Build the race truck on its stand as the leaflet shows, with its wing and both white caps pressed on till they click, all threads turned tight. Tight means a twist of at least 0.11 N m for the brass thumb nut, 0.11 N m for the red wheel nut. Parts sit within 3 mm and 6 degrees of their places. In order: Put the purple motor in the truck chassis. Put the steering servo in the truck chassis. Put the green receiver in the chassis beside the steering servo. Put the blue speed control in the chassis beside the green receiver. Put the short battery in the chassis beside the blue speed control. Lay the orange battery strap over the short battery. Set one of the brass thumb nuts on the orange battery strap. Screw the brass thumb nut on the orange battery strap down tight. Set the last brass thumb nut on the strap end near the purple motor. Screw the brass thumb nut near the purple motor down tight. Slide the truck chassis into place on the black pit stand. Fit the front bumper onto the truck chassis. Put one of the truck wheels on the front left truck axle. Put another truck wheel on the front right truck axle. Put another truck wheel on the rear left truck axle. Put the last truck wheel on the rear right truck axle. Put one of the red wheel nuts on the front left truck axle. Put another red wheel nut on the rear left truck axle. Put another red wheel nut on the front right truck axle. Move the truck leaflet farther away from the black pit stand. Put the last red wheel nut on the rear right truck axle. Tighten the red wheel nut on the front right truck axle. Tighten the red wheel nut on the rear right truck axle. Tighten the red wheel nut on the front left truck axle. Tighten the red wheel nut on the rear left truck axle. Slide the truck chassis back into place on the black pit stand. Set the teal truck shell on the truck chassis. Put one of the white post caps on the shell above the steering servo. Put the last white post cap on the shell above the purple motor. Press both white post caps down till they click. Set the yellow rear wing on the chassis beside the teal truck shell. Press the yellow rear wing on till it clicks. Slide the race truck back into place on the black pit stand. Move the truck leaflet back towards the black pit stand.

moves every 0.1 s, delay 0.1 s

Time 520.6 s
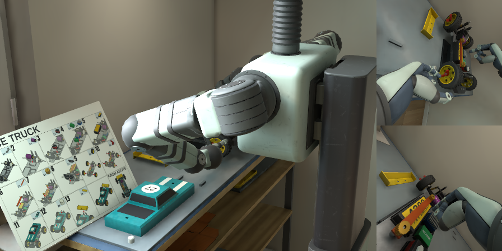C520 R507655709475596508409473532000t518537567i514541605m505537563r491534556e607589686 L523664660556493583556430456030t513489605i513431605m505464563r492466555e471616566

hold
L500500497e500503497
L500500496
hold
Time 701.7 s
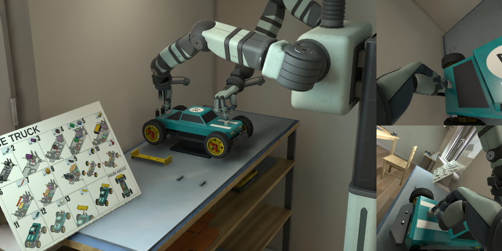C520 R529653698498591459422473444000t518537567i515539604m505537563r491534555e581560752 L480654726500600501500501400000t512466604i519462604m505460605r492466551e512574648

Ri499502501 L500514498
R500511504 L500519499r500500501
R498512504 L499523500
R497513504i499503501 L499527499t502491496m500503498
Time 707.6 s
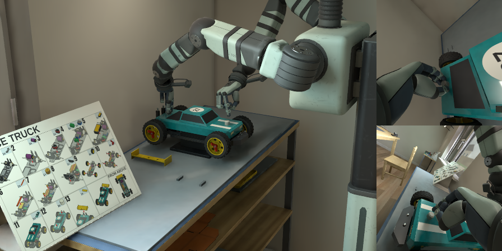C520 R532649697498591459422474444000t518537567i515539604m505537563r491534555e584556752 L481656726499600499500499400011t513473605i521449606m505450605r492466553e512572648

hold
hold
R500498498508499499500 Lt500497499i499502499
R499498497516498499500 L501498498t500499500i500501500m500501500
R498497495519497500500 L501495497t500499500i500499500m500499500
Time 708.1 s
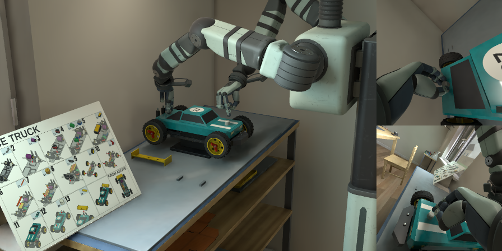C520 R532649697499594466422478441000t518537567i515539604m505537563r491534555e582551748 L481655726499600499500499400012t513474605i520450605m505450605r492466553e512572648

R499497495519497500500 L501492497t501500500
R499497496519497500500 L501490498t500501500i500498500m500498500
R499498497518498500500 L501490499t500504500i500495500m500496500r500500501
R500499498512499500500 L501493499t500507500i500493500m500493500r500500502
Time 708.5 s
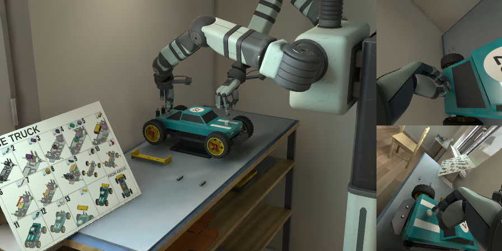C520 R531649696500600492425495434000t518537567i515539604m505537563r491534555e578541735 L481652726499600500500500400014t513474605i520448606m505448605r492466553e513569648

Li500494500m500493500
hold
hold
hold
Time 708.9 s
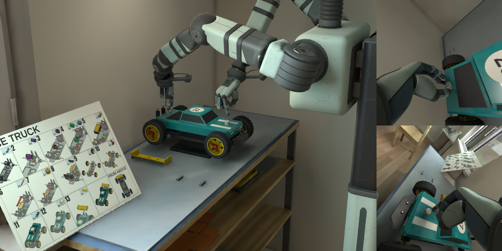C520 R531649696500600500425500434000t518537567i515539604m505537563r491534555e577539732 L481651726499600500500500400027t513480605i520441606m505441605r492466555e513569648

hold
Rt500500502i500503501
Rt499498515i499510503m500500510
Rt497484532i500527504m499507526
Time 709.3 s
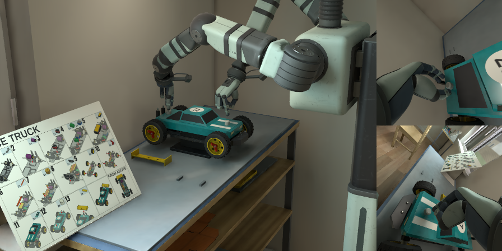C520 R531649696500600500425500434000t518537572i514543605m505536565r491534555e578539732 L481651726499600500500500400027t513481605i520441606m505441605r492466555e513569648

Rt496464533i504542500m499531538
Rt496457519i504537497m500550530
Rt498469505i505522496m502544514
Rt499484499i503511497m502524502
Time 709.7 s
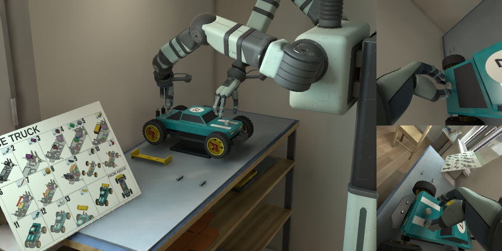C520 R531649696500600500425500434072t513496604i518582606m504581606r491534555e577539732 L481651726499600500500500400027t513481605i520441606m505441605r492466555e513569648

Rt500493499i502507498m501509499
hold
Rm500501500
hold
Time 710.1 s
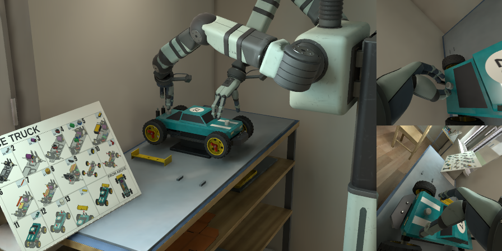C520 R531649696500600500425500434081t513490603i520589604m505590605r491534555e577539732 L481651726499600500500500400027t513481605i520441606m505441605r492466555e513569648

Rt500501500i500498500m500497500
R500501499t500505501i500494501m500494500
R500502499500499500500t499508501i500492500m500491500
R501502499t499510501i500491500m500490500
R501503500t500510500i500490500m500489500
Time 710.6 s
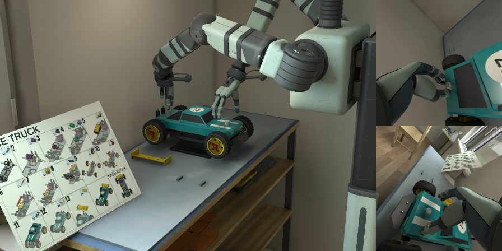C520 R531649696500600499426500433073t513496604i520581605m505582605r491534555e577540732 L481651726499600500500500400027t513481605i520441606m505441605r492466555e513569648

R501503499t500511500i500490500m500489500
R501504499t500511500i500489500m500489500
R501505499t500511500i500489500m500489500
R501506499t500511500i500490500m500489500
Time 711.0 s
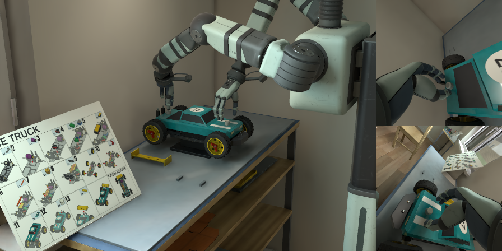C520 R531651696500600499426500433046t513509605i520567605m505568605r491534555e576542733 L481651726499600500500500400027t513481605i520441606m505441605r492466555e513569648

R501505499t500509500i500495500m500495500
R500505499t500503500i500497500m500496500
R500505499t500499500i501500500m500499500
R501506499t501507498i500495499m500495499r500500499
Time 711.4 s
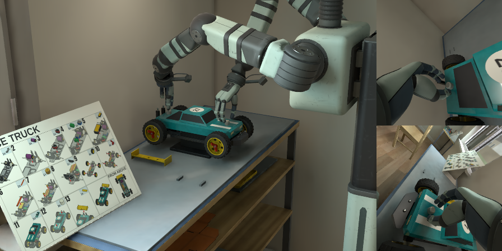C520 R531653697500600499426500433030t513518605i520560605m505560605r491534555e575543733 L481651726499600500500500400027t513481605i520441606m505441605r492466555e513569648

R501505499t500501500i500499500m500499500r501500500
R501503499t500505500i500498500m500498500
Rt500498501i500502501m500502501r500500501
R501500499t500499500i500501500
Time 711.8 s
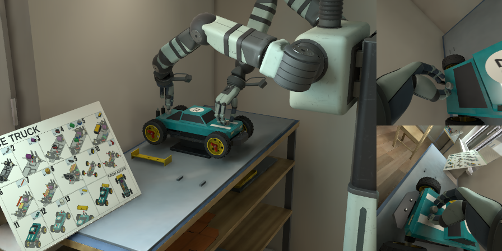C520 R531655697500600499426500433024t513521604i520558605m505557605r492534555e573545734 L481651726499600500500500400027t513481605i520441606m505441605r492466555e513569648

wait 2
Rt500502500i500499500m500498500
Rt500505500i500496500m500494499
hold
Rt500504500i500496500m500495500
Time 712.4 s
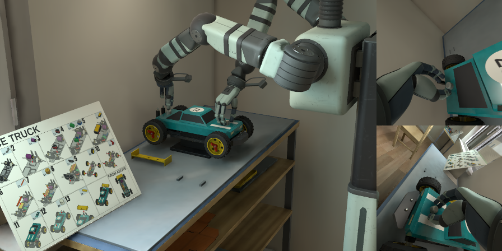C520 R531656696500600499426500433021t513523604i520557605m505555605r492534556e573545734 L481651726499600500500500400027t513481605i520441606m505441605r492466555e513569648

Rt500504500i500496500m500496500
Ri500496500m500496500
Rt500504500i500496500m500495500
Rt500499500i500495500m500501500
